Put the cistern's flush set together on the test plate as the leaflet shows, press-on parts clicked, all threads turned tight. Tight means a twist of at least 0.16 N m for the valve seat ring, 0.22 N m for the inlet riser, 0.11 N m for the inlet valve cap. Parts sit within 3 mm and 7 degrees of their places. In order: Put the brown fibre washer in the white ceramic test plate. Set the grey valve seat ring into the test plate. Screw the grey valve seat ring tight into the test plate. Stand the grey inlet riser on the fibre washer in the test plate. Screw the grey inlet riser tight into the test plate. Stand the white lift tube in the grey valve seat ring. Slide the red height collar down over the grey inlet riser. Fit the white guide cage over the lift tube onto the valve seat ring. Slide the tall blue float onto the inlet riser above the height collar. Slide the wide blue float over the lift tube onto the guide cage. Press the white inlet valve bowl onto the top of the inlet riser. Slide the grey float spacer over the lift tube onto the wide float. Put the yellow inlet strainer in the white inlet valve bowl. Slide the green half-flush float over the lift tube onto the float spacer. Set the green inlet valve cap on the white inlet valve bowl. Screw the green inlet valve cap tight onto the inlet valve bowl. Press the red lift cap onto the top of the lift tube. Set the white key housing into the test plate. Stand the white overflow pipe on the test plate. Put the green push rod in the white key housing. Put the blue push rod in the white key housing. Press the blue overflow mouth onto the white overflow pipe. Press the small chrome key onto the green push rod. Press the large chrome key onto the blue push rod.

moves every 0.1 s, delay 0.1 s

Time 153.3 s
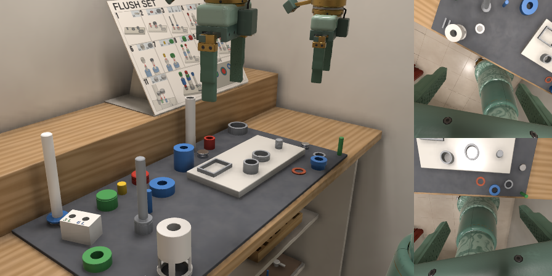C522 R564558486500600499539501592110e636497484 L507546419500600500538500592110e570491382

hold
R500503500 L500502500e502503505
R500509500e500510500 L500509500e506511513
R501516500e500517500 L501516501e510518519
R501518500e501520499 L501518501e511520522
R500514500e500515500 L500514501e510514523
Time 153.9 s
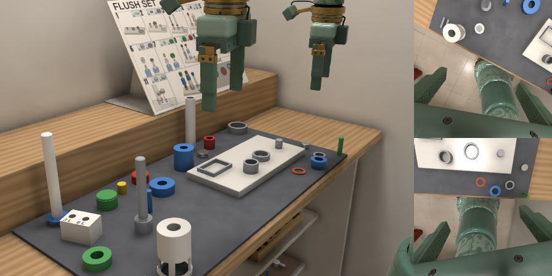C522 R564563486500600499539501592110e636501484 L507551419500600501538499592110e572495386

R500506500e500507500 Le509505522
hold
hold
hold
hold
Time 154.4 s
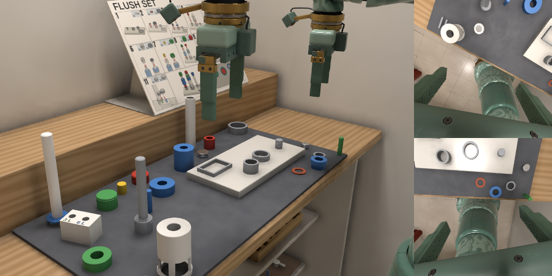C522 R564565486500600499539501592110e636504484 L507553419500600500538500592110e575499394

hold
L498498502500501501500
L494495506501502503500
L489490513502504505500
L484485519503507507500e490497497
L480480525504509509500e486496494
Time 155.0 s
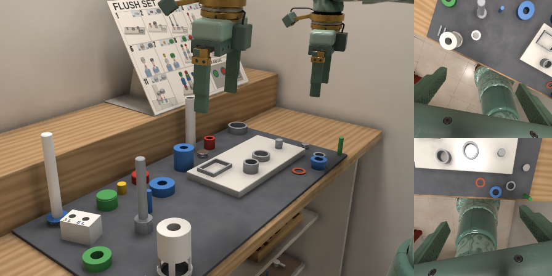C522 R564565486500600499539501592110e636504484 L504550423495600502542500591110e574498395

L478475531505511511500e483495493
L479472537506513512500e481494493
L482470541506515512500e479492492
L486471543505517512500e477491490
L491472545505519512500e475489488
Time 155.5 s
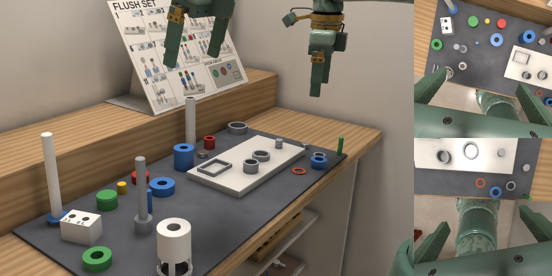C522 R564565486500600499539501592110e636504484 L494537441477596514562503579110e565495391

L498476544505520511500e475487487
L505481540504521510500e474485485
L512489534502522508500e473484483
L517498526500522506500e473482482
L520507516499520503500e474480481
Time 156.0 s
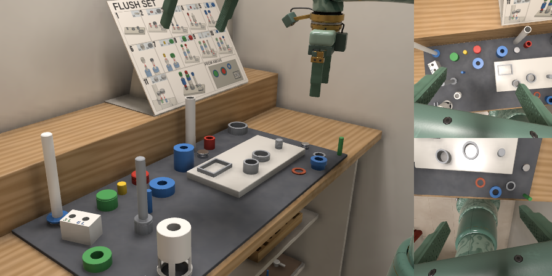C522 R564565486500600499539501592110e636504484 L496527462468590529585513551110e552488385

L521515504497519501500e475478479
L521523491495517499500e476477478
L520529478493514497500e478476477
L517533466492511495500e480475476
L515535454491508494500e482475475
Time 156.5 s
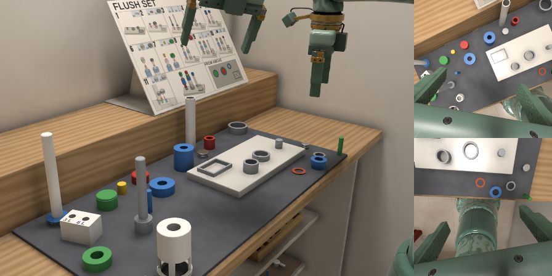C522 R564565486500600499539501592110e636504484 L506538460477593529596517523110e540477375

L512534446491505493500e485475475
L510532440491502492500e488476475
L508528436491499492500e490477477
L507524435491497492500e492478478
L505519437492496493500e494480480
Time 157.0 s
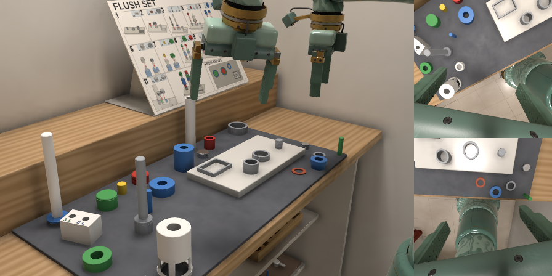C522 R564565486500600499539501592110e636504484 L511555430489598515598508515110e533465362

L504516440493495494500e496482481
L504512445494494495500e497484483
L504509452494494496500e498487486
L504506461495495497500e499489489
L503504470496496497500e500492492
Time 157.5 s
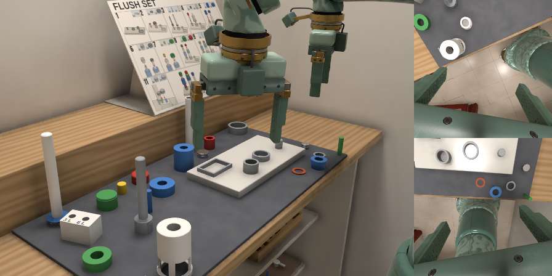C522 R564565486500600499539501592110e636504484 L513563402498600503597502524110e531456352

L502502480498497498500e500494494
L502501488e500497496
hold
hold
hold
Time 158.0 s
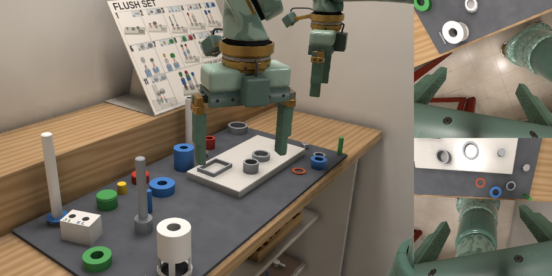C522 R564565486500600499539501592110e636504484 L514564395500600500596500527110e531453349

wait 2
R499499499
R494497495499498502500
R485493489499496504500e494499504
R475488482498494507500e488498508
R467482474497491509500e484497511
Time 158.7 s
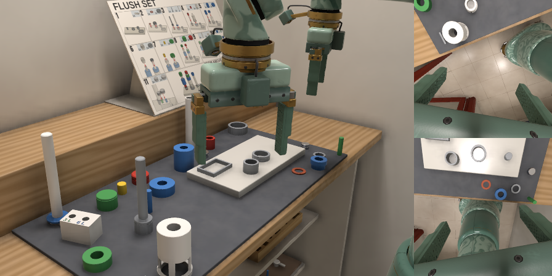C522 R559563483496600498535503593110e634504484 L514563395500600500596500527110e531453349

R463478466496488511500e480496512
R462475459495486512500e476494515
R465473454494483512500e473491517
R470473450495481511500e471489520
R478476449495480510500e469486521
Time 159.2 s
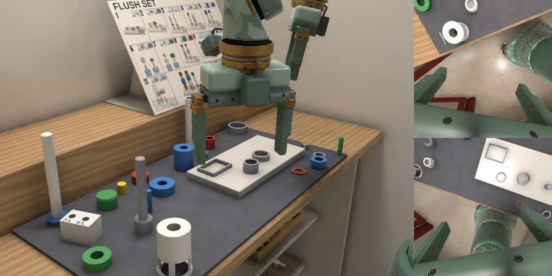C522 R541551463478597487510515598110e623501491 L514563395500600500596500527110e530453349

R488482451496480508500e468484523
R498489457497480505500e468480524
R508498467499480502500e469477525
R514505480501482499500e470474525
R519513494503484497500e471473525
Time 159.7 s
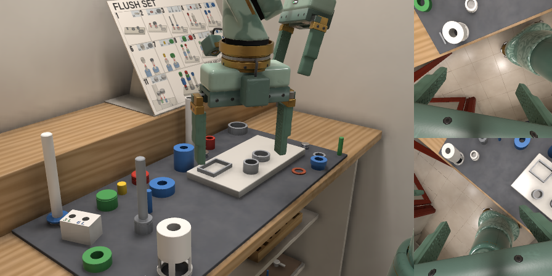C522 R538545441476594476473517595110e607492502 L514563395500600500596500527110e531453349

R521519508504487495500e474471525
R522523523506491493500e476469524
R520523535507494492500e479469522
R518522544508497492500e482469521
R515518549509499493500e485471519
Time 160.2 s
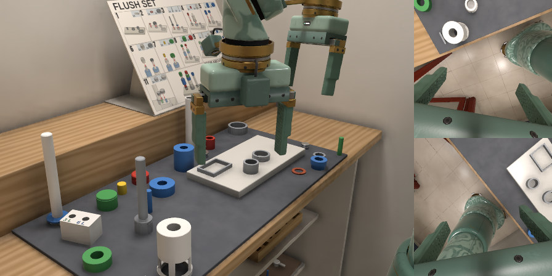C522 R548556450489598483458511590110e594478514 L514564395500600500596500527110e531453349

R512515551509501493500e487473516
R509511549508503494500e490476514
R507508545507504496500e492478512
R505505538506503497500e494482509
R504502527504502497500e496488506
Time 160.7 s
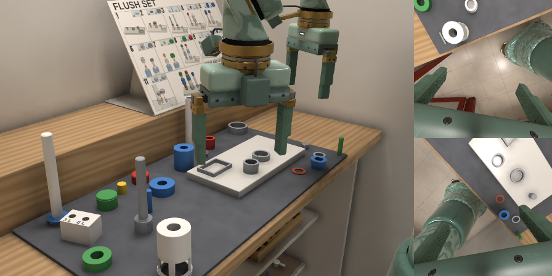C522 R554563474498600497462502593110e589464523 L514564395500600500596500527110e530453349

R502501517503502498500e498493503
hold
R501500501
hold
hold
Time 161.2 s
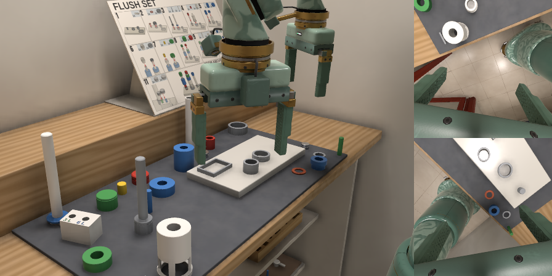C522 R554564480500600500464500593110e588461524 L514564395500600500596500527110e530453349

hold
B502501494
B505502481
B509503465
B513504451
R499500502 B516506439
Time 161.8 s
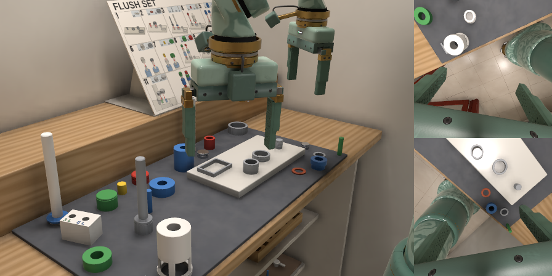C522 R556563485500600500471500596110e591461526 L509563403500600501598500521110e525453355

B518506431
B520506427
B520507426
B519507430
B517506437
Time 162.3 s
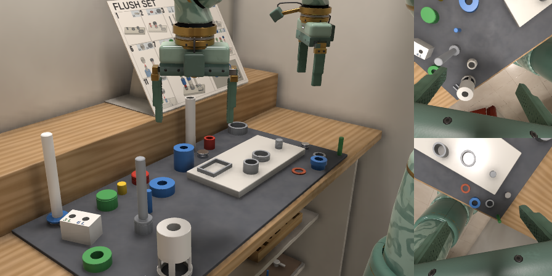C522 R562564503500600500496500600110e606461534 L496564435500600500600500495110e500453383

B514504448
B510503461
B506502477
hold
hold
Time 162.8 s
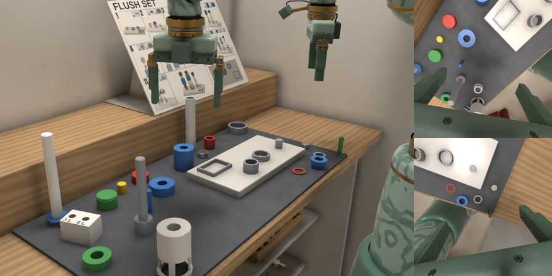C522 R568564513500600500510500599110e617461537 L493564455500600500598500481110e488453406

hold
hold
hold
hold
hold
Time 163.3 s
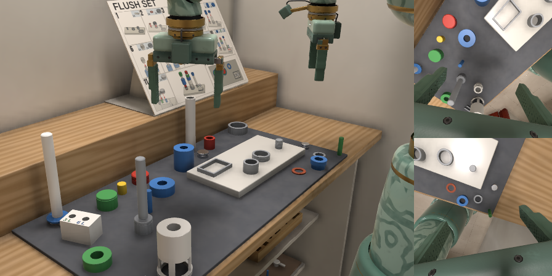C522 R568564513500600500510500600110e617461537 L493564454500600500598500481110e487453406

hold
Re500501502 Le499501499
R500499500 L500499500
Re501502503 Le498502497
Re501502503 Le498502497
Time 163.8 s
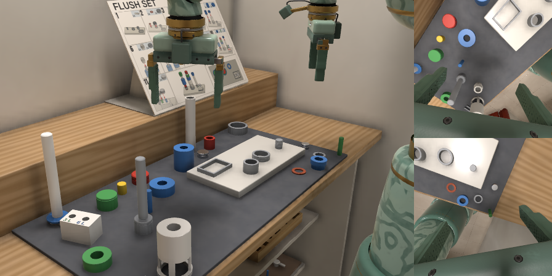C522 R568563513500600500510500600110e617461537 L493563454500600500598500481110e487454406

Re501503504 Le498504497
Re500502504 Le498503497
Re501503504 L501499500e497504496
Re501503505 Le497504496
Re501504505 Le497505495
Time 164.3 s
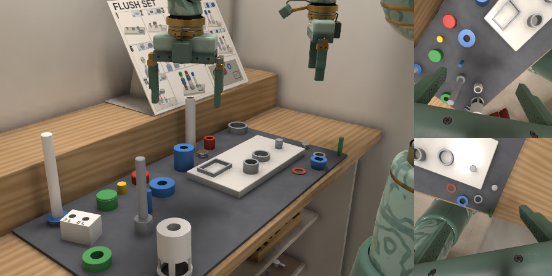C522 R568563513500600500510500600110e618463539 L493563454500600501598500481110e486455404

R501499499e501504505 Le497505495
Re501504505 Le497506495
Re501505505 Le497506494
Re501506505 L501500500e497507494
Re501506505 Le497508494
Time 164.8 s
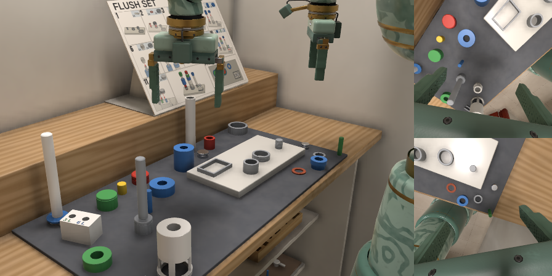C522 R568563513500600500510500600110e618465542 L493563454500600501598500481110e484458401

Re501506505 Le498508493
Re501506505 L501499500e498508493
Re501506505 Le498509493
Re501506505 L501500500500500499500e498510493
Re501506505 Le498510493
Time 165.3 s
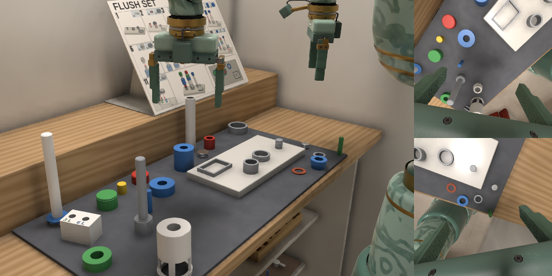C522 R568563513500600500510500600110e619468545 L493563454500600501598501481110e483462398

Re501506505 Le498511493
R500499499e502507504 Le498512493
Re502507504 L501500500e499511493
Re501506503 L501499501e499510494
Re501505503 Le499510494
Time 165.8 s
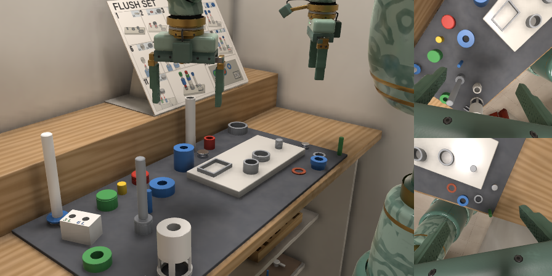C522 R568563513500600500510500600110e620471547 L493563454500600501598500481110e482468394

R500500500e501506503 Le499511495
Re502507503 Le499512494
Re502506503 Le500512494
Re501505502 L501500500e499510495
Re501505502 Le499511495
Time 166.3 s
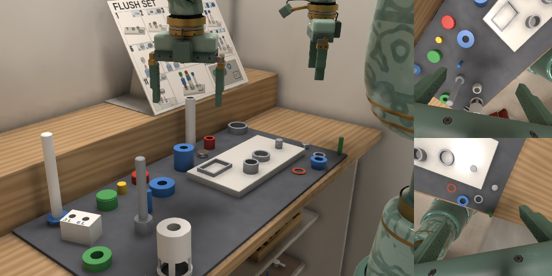C522 R568563513500600500510500600110e621474549 L493563454500600501598500481110e482474390

Re502507503 L501500500e500514494
Re503507503 Le500515494
Re502506502 Le499513494
R500500499e502506502 Le499513495
Re502507502 L501500501500500499500e499514495
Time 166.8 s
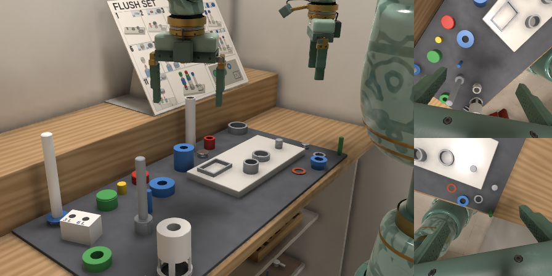C522 R568563513500600500510500600110e622478550 L493563454500600501598501481110e482480387

Re503506501 Le499513496
Re502506501 Le500512496
Re503507502 Le500514496
Re503507502 Le500515496
Re503506501 L501500500e500514497
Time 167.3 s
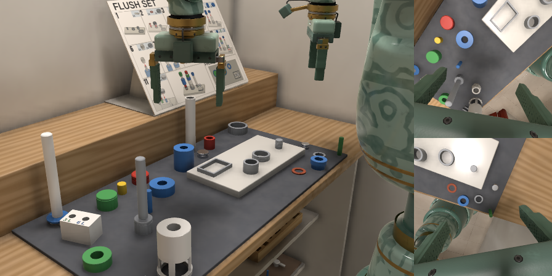C522 R568563513500600500510500600110e623481551 L493563454500600501598500481110e482487385

Re502507501 Le500514497
Re503508501 Le500516497
Re503508501 Le500516497
Re503507501 Le500515498
Re502507501 Le499514498
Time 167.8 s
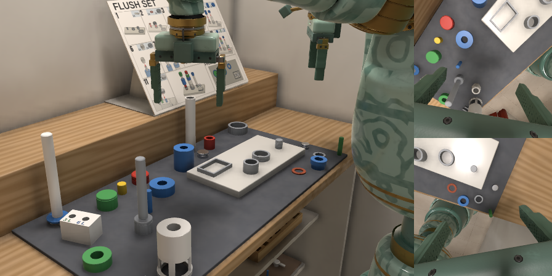C522 R568563513500600500510499600110e624485552 L493563454500600500598500481110e482495383

R500500499e502506501 L501500500e499512499
Re502505500 Le499510500
Re502506500 L501501500e499510500
Re502505501 Le500510499
Re502505501 Le499509499
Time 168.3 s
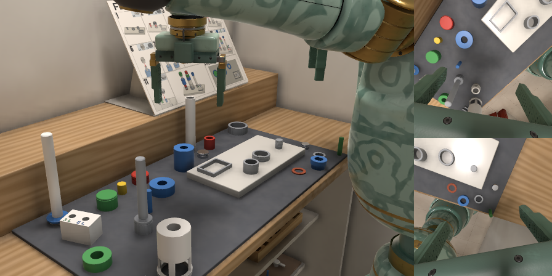C522 R568563513500600501509499600110e625488552 L493563454500600500598500481110e482502382

Re502504501 Le500509500
L501501500500500499500
Re501504501 Le500506500
hold
R501501499499501500500e501504501 Le499506500
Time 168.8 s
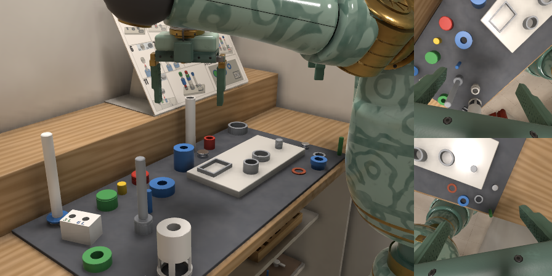C522 R568563513500600501510499600110e626490552 L493564454500600500598500481110e482505382

Re501502500 Le500504500
R500501500500500500500
R500501500
hold
R501500499
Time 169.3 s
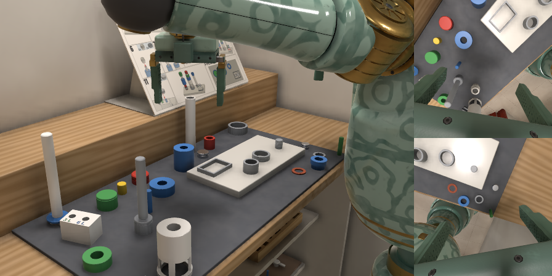C522 R568563513500600500510500600110e626491552 L493563454500600500598500481110e481507382

hold
L500500500
hold
Re501497499
Re501487494
Re500477488
Re500472484
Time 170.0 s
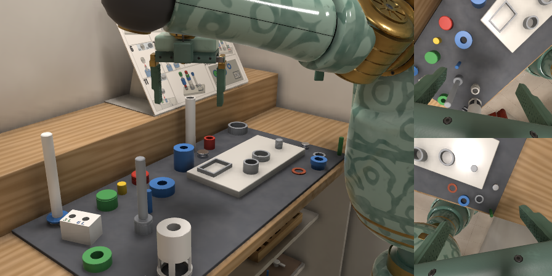C522 R568564513500600500510500599110e626489551 L493564454500600500598500481110e481507382

Re500472482
Re500481487
hold
hold
R499499497500501500497
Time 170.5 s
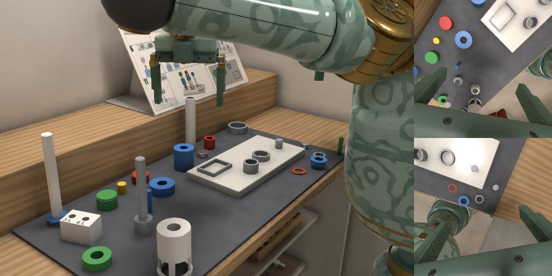C522 R568564512500600500510500599110e626479544 L493563454500600500598500481110e481507382

R497500492500502500487
R493511483500503500500
R490524476500505500488
R488534471500507500500
R487538469499508501487
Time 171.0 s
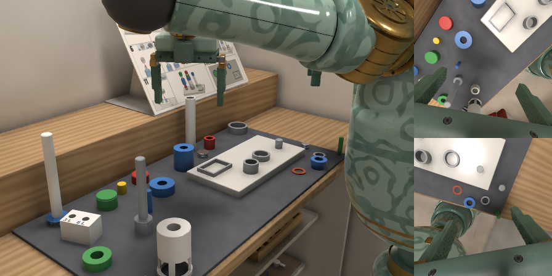C522 R565568506501600500515500599085e619479541 L493563454500600500598500481110e481507382

R488540469499508501500
R490542472499508501488
R491545476500508501500
R492547481500508501488e464524480
R495549487499508501500e469527483
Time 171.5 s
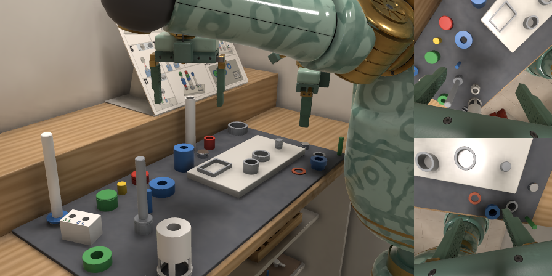C522 R559590492501600500529500596060e597488533 L493563454500600500598500481110e481507382

R497548492499508501500e476535492
R499538496e487538505
R501526499e496532510
R501513500e499517506
Re500506502
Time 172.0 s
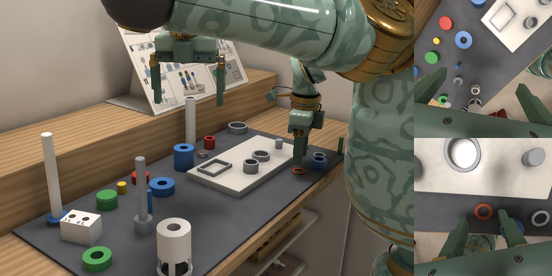C522 R558611488500600499538501592048e587504530 L493563454500600500598500481110e481507382

R500500500500501500500
R500500500
R500500500500500500500
hold
R501500499
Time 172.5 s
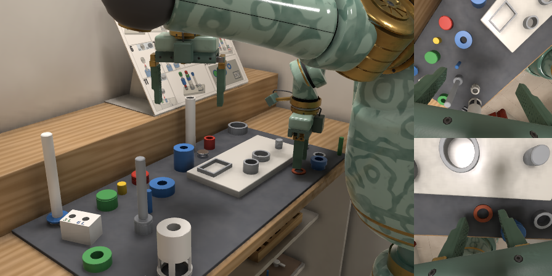C522 R558612488500600499539501592048e587506531 L493564454500600500598500481110e481506382

R501503499
R501506500
R500509500e498510501
R501510500e499514503
R501509500e502515507
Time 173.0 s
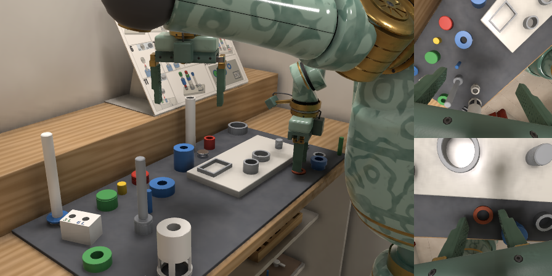C522 R558614488500600499539501592048e586508531 L493564454500600500598500481110e481507382

R500505500e502511505
Re501507503
R500501499
hold
hold
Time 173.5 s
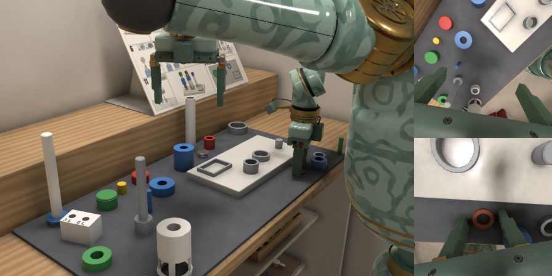C522 R558617488500600499539501592048e587513533 L493564454500600500598500481110e481507382

R501499500500500500460
R501499500500500500460
R500500500500500500471
R500500500
R501498500
R501491500
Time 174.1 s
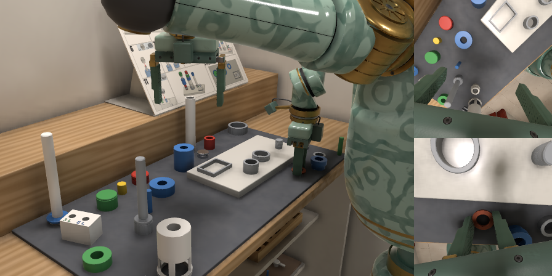C522 R558617488500600499539501592031e587513533 L493564454500600500598500481110e481507382

R499483502
R497477508
R494474515
R490475526
R487477535
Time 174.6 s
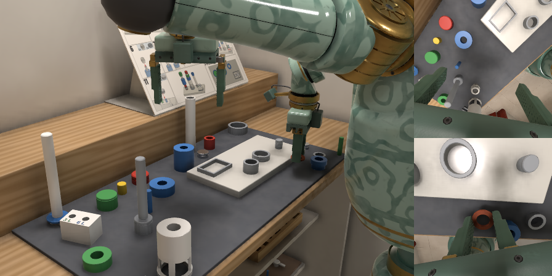C522 R556608491500600499539501592031e590506535 L493564454500600500598500481110e481507382

R484480543
R484484544
R487493533
R492502520
R497505508
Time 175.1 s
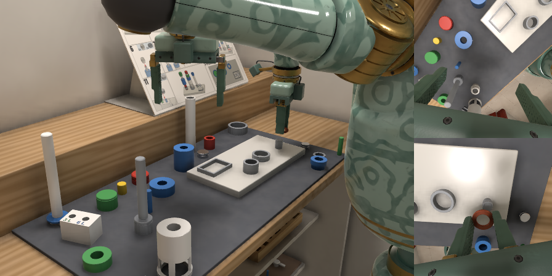C522 R549600510500600498539501592031e600504543 L493564454500600500598500481110e481507382

hold
hold
hold
hold
R501502499497500500500
